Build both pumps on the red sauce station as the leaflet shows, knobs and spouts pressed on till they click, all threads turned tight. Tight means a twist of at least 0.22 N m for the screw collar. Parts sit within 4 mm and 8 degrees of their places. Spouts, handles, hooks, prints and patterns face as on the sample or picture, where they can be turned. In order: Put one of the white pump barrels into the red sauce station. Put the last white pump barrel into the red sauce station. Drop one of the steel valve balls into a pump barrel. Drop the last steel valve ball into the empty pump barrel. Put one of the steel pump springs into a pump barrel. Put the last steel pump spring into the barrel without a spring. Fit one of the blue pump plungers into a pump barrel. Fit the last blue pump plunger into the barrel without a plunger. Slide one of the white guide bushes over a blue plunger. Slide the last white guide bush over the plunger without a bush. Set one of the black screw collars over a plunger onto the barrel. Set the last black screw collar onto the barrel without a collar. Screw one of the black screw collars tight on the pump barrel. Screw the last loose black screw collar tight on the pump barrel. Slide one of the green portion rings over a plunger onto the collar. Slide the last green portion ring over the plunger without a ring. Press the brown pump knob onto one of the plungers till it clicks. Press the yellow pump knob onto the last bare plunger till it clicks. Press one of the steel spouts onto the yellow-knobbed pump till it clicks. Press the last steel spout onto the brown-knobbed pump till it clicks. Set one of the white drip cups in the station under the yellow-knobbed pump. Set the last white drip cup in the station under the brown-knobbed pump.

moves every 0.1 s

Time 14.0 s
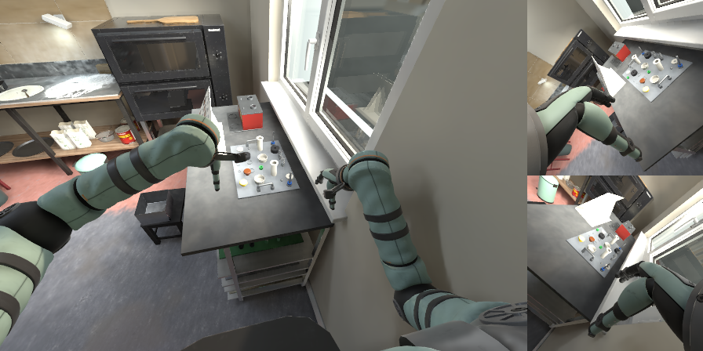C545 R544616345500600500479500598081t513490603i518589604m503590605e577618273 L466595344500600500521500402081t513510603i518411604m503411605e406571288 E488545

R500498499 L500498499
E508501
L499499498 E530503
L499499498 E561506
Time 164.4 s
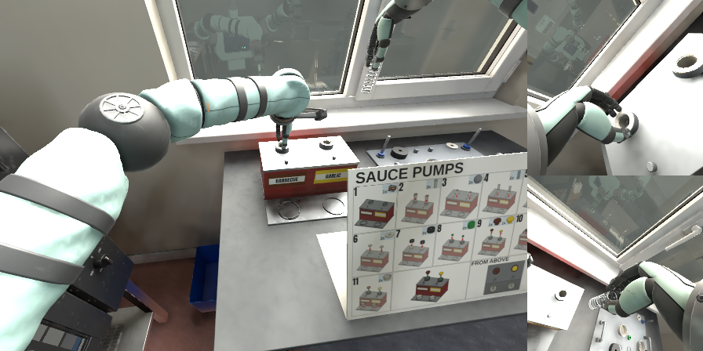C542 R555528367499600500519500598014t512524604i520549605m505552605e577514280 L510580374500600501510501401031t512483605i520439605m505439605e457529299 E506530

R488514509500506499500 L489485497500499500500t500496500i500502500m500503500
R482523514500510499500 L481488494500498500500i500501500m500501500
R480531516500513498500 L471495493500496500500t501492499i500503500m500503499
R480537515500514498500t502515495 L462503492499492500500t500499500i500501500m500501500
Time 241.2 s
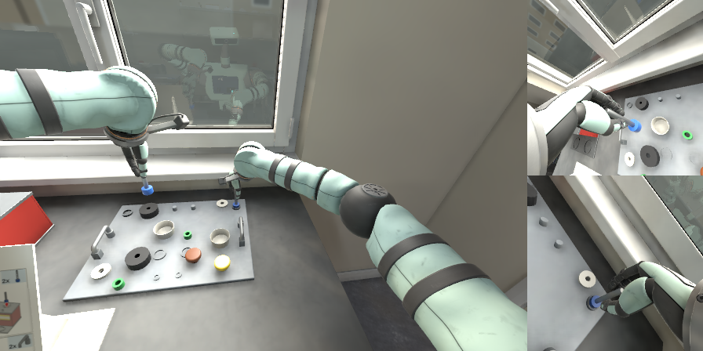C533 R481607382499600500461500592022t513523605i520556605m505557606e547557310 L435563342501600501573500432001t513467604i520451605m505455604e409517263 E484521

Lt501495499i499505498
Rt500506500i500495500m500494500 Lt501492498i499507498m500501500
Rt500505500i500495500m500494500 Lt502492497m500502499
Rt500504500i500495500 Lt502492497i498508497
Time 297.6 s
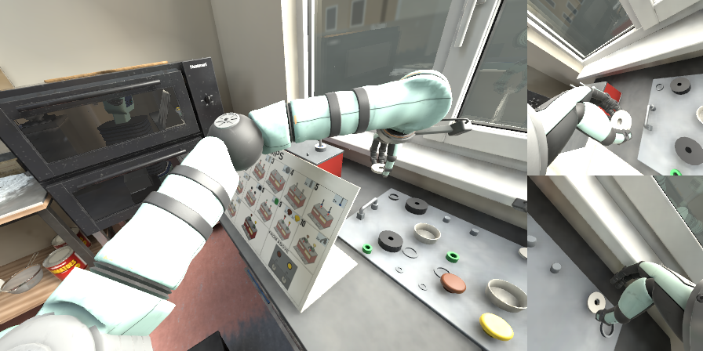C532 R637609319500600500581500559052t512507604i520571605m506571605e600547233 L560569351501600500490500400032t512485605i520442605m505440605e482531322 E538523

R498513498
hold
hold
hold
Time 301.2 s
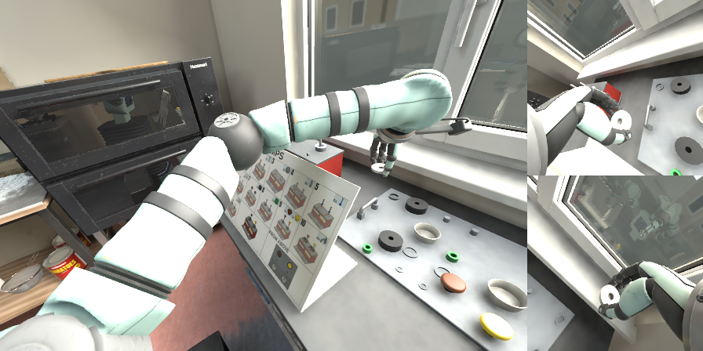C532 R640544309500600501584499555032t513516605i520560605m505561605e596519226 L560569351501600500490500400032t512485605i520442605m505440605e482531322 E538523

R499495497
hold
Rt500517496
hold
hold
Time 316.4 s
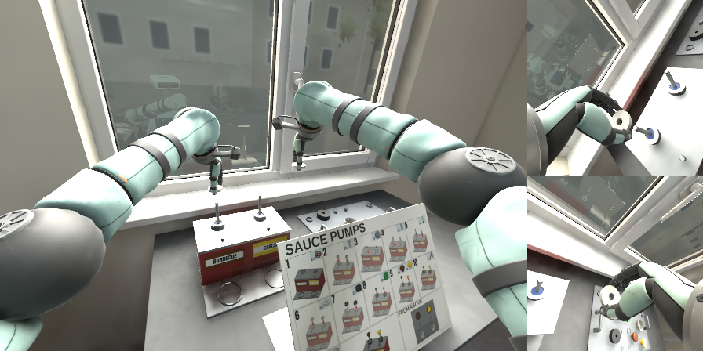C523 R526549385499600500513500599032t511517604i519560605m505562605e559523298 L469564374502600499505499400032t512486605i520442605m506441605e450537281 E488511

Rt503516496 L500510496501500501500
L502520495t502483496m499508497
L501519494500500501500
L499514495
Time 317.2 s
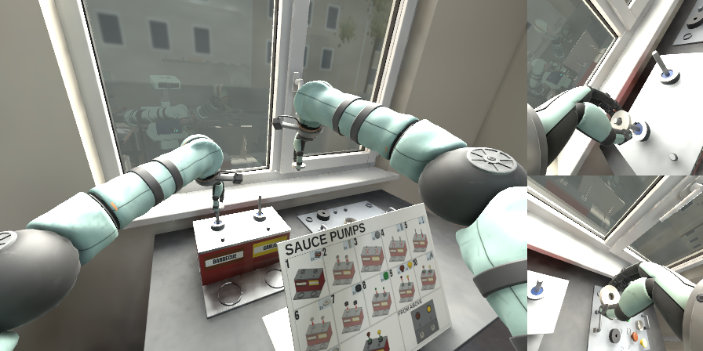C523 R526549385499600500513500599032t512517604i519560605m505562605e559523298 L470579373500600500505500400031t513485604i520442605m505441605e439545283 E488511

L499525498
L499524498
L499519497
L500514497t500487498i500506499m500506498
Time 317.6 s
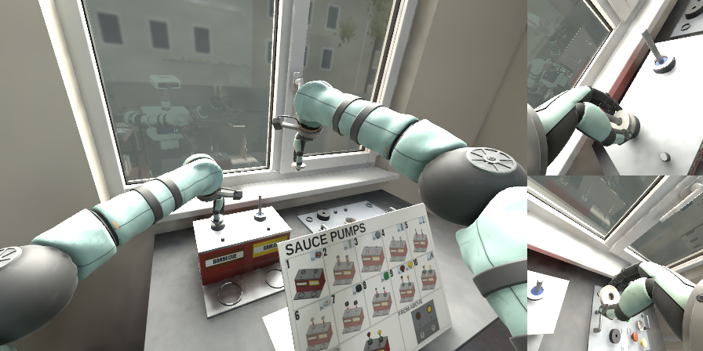C523 R526549385499600500513500599032t512517604i519560605m505562605e559523298 L470589373500600500505500400031t513485604i520442605m505441605e436551283 E488511

L500506497t500496500i500502500m500502500
L499501497t500501500i500499500m500499500
Rt500517496 Lt500501500m500499500
Lt500501500i500498500m500498500
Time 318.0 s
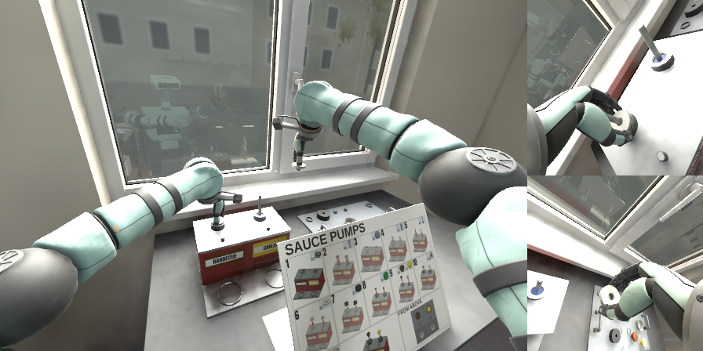C523 R526549385499600500513500599032t512517604i519560605m505562605e559523298 L470590373500600500505500400035t513488604i520440605m505439605e436552283 E488511

Lt500502500i500497500m500498500
Lt500505500i500492500m500493500
Lt500505500i499490500m500492500
Lt500503500i500493500
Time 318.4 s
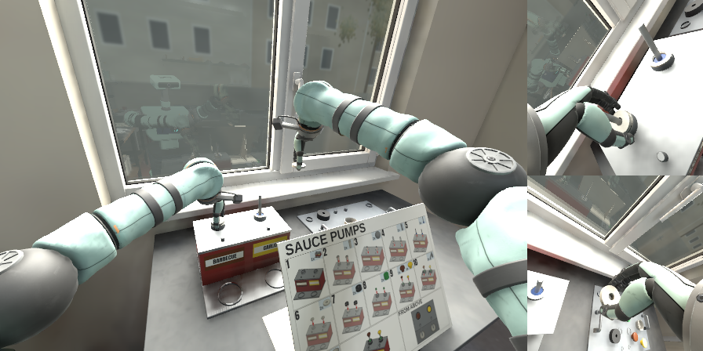C523 R526549385499600500513500599032t511517604i519560605m505562605e559523298 L470590373500600500505500400045t513491605i520434605m505434605e436552283 E488511

Lt500499500i500497500
Lm501499500
hold
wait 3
L499498496e501497500
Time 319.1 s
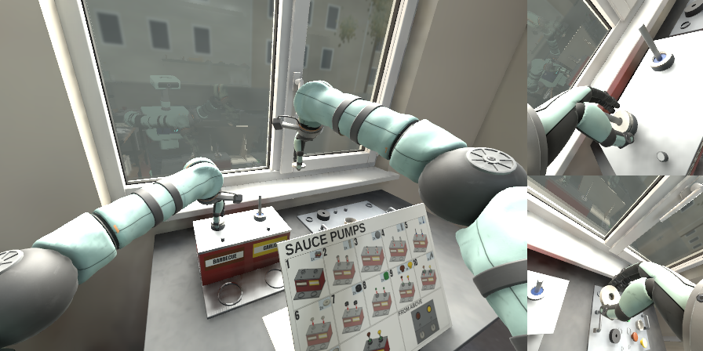C523 R526549385499600500513500599032t511517604i519560605m505562605e559523298 L470590373500600500505500400047t513490605i520431605m506431605e436552283 E488511

Rt502516497
hold
hold
L499485498
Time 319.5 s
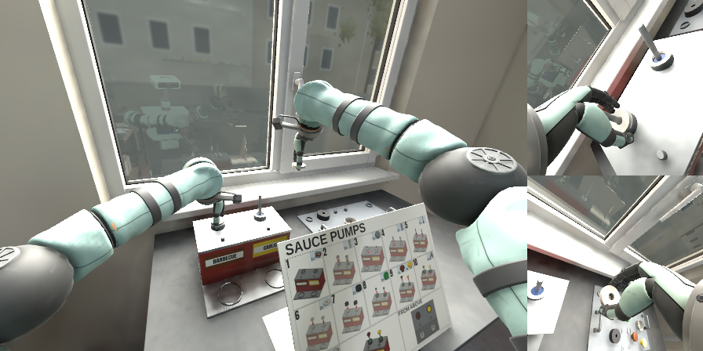C523 R526549385499600500513500599032t511516604i519560605m505562605e559523298 L470589373500600500505500400047t513490605i520431605m506431605e435551283 E488511

R498499498 L499470498
R491503497 L500459497
R482510497 L498455496t500503500i500498500m500497500
R471516498 L488462495500499500500t500509500i500492500m500492500
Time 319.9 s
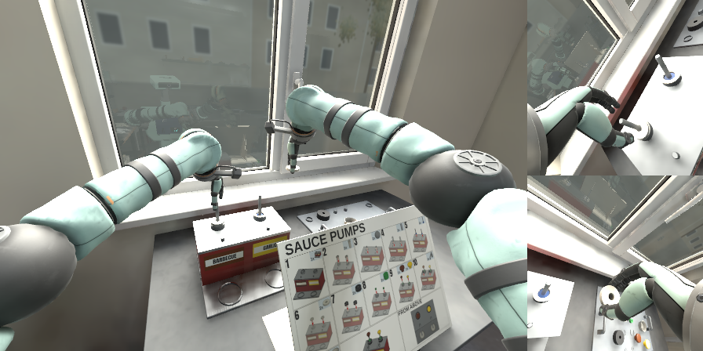C523 R521552385499600500514500599032t511516604i519560605m505562605e557525299 L469572373500600500505500400049t513491605i520430605m506429605e439543283 E488511

R463520498 L476474493500498500500t500509500i500491500m500491500
R459521498 L460485490500496499500t500507500
R461520498 L449492488500496499500
R469516497 L445497487500496500500e456501489
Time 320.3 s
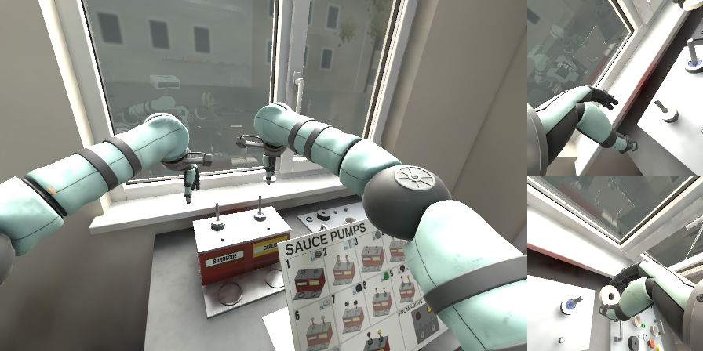C523 R505562386500600500513500599032t511516604i519560605m505562605e544530300 L451567369501600500510500401065t512500605i520422605m506422605e425541280 E488511

R479511497500501500500 L448499487500496500500
R490505497 L458499488500497500500
L470499491500497500500
L486499495
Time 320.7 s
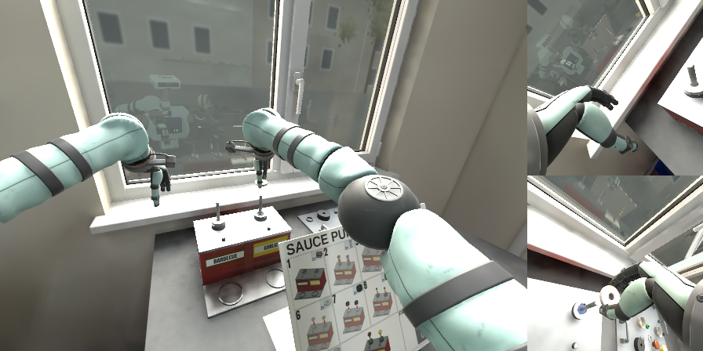C523 R500564386500600500514500599032t511516604i519560605m505562605e536534299 L434567366501600501515500401066t512500605i520422605m506421605e410541275 E488511

L497499498
L501498499499500500500
hold
hold
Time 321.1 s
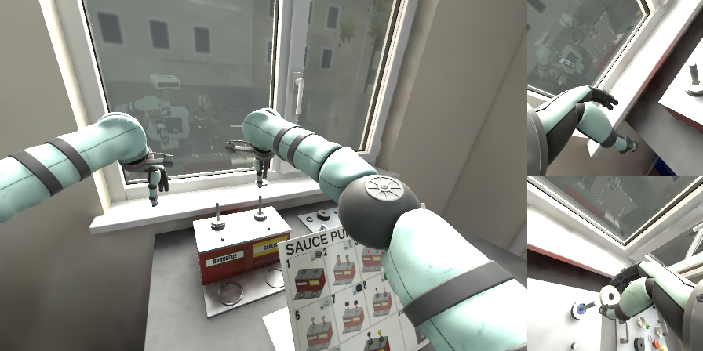C523 R500564386500600500514500599032t511516604i519560605m505562605e536534299 L434567366501600500515499401066t512500605i520422605m506421605e410541275 E488511

hold
hold
R502499496 L501499499
R503499495 L502499499
hold
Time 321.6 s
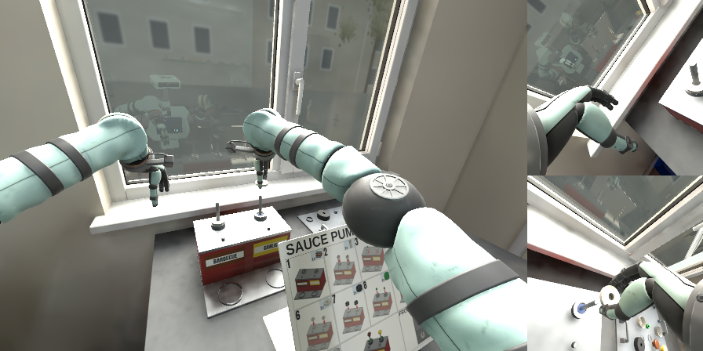C523 R500564385500600500514500599032t511516604i519560605m505562605e537533300 L434567366501600500515499401066t512500605i520422605m506421605e410541275 E488511

Rt503517496
hold
hold
R499510496
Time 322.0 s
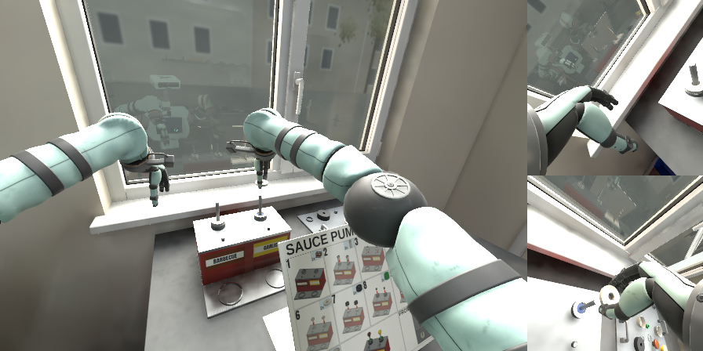C523 R500564385500600500514500599032t513516604i519560605m505562605e538533300 L434567366501600500515499401066t512500605i520422605m506421605e410541275 E488511

R497520496
R499519497500500499500
R500513497
R501511497t500517496
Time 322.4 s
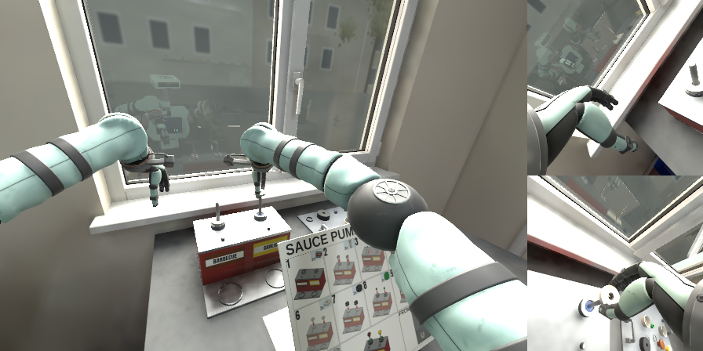C523 R499573385501600500514500599032t513516604i519560605m505562605e540535301 L434567366501600500515499401066t512500605i520422605m506421605e410541275 E488511

R502512497
R502517497e503507501
R502522498e502508502
R502525498e501512503
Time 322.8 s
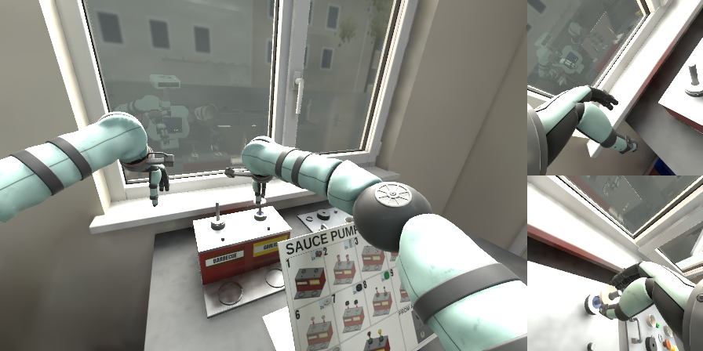C523 R500581385501600500514500599032t512517604i519560605m505562605e543537302 L434567366501600500515499401066t512500605i520422605m506421605e410541275 E488511

R502524498
R501518498
R501514497t501513498i500494499m500494499
R501507497t500504500i500498500m500498500
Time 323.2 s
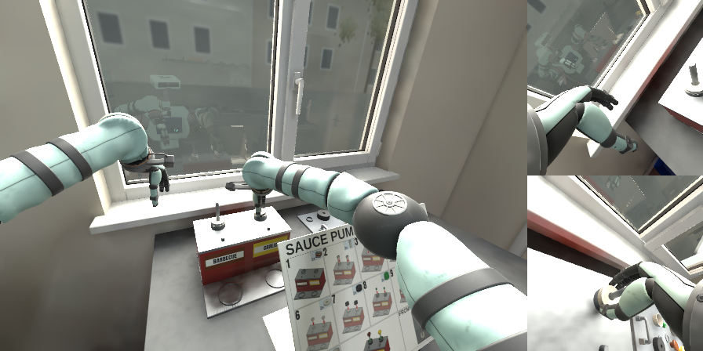C523 R500589385501600500514500599033t512516604i520560605m505562605e544541303 L434567366501600500515499401066t512500605i520422605m506421605e410541275 E488511

Rt500499500i500501500m500501500
Rt500499500i499501500m500501500
Rt500498500i499502500m500502501
Rt500498500i500502500m500503501
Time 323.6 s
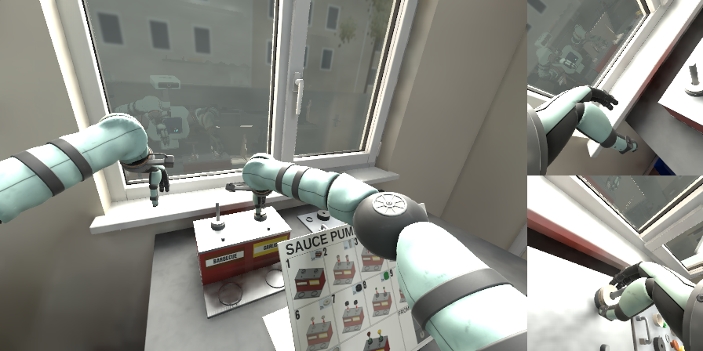C523 R500590385501600500514500599036t512515604i519563605m505564605e544541303 L434567366501600500515499401066t512500605i520422605m506421605e410542276 E488511

Rt500494500i500506500m500506500
Rt501495500i500507500m500506500
Ri500505500m500504500
Rm500501500
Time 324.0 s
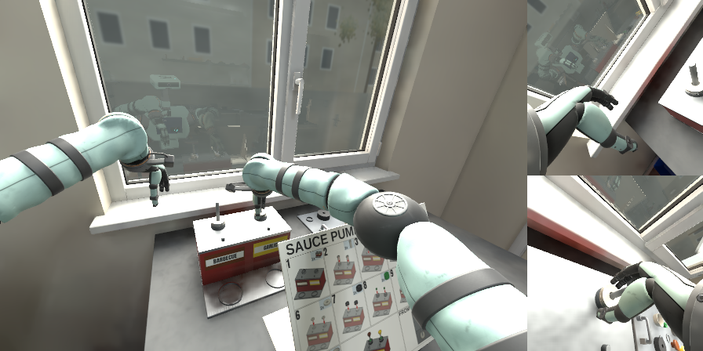C523 R500590385500600500514500599048t512510604i519569605m505570605e544541303 L434567366501600500515499401066t512500605i520422605m506421605e410541275 E488511

hold
Rm500499500
hold
R501498498
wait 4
R500498499
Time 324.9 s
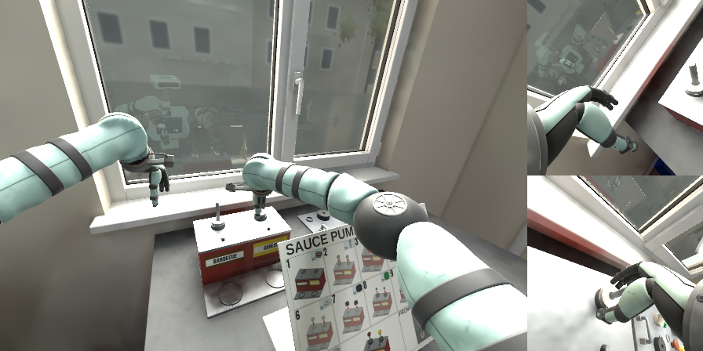C523 R500590385500600500514500599048t512509604i519569605m505569605e544541303 L434567366501600500515499401066t512500605i520422605m506421605e410541275 E488511

hold
hold
hold
Le503496500
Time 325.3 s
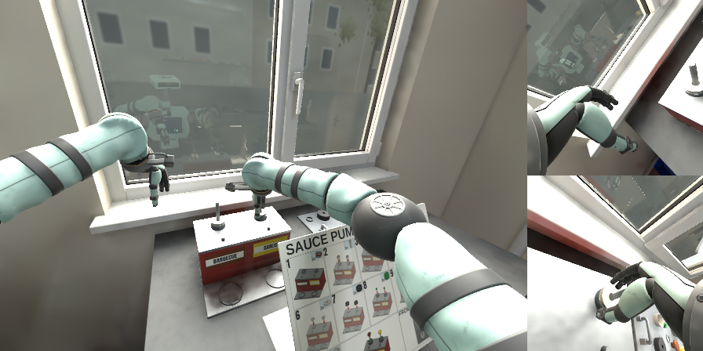C523 R500590385500600500515500599048t512509604i519569605m505569605e544542303 L434567366501600500515499401066t512500605i520422605m506421605e410541275 E488511

Le503486497
Le504482496
Le506483497
Le508483498
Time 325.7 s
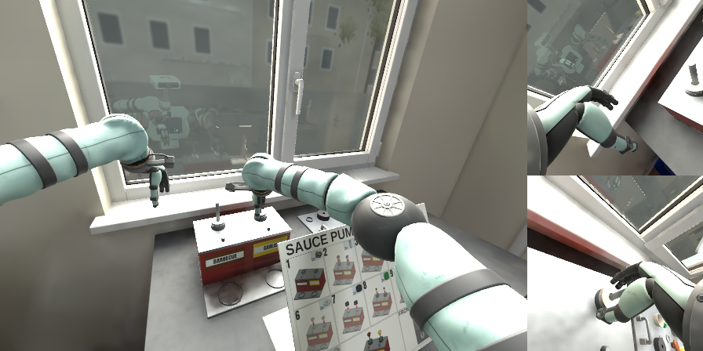C523 R500590385500600500514500599048t513509604i519569605m505569605e544542303 L434567366501600500515500401066t512500605i520422605m506421605e411534273 E488511

Le509482498
Re496505500 Le511484498
Le513485500
hold
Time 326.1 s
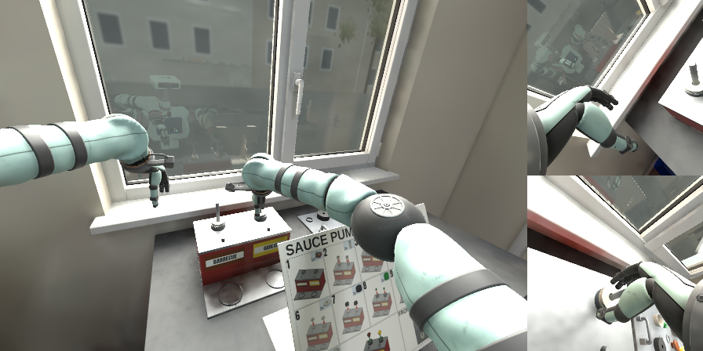C523 R500590386500600500514500599048t512509604i519569605m505569605e544542303 L434567366501600500516500401066t512500605i520422605m506421605e414525272 E488511

hold
R501499498
hold
hold
R501486498
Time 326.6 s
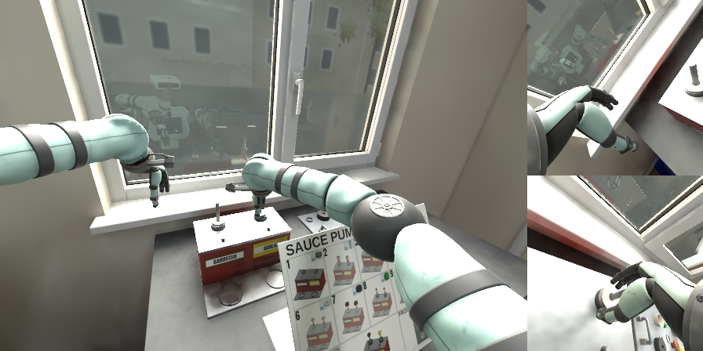C523 R500590386500600500514500599048t513509604i519569605m505569605e544542303 L434567366501600500515499401066t512500605i520422605m506421605e414525271 E488511

R501473497
R501462497
R501457497t500497500i501503500m500503500
R499463494501499500500t500492500i501508500m500509500
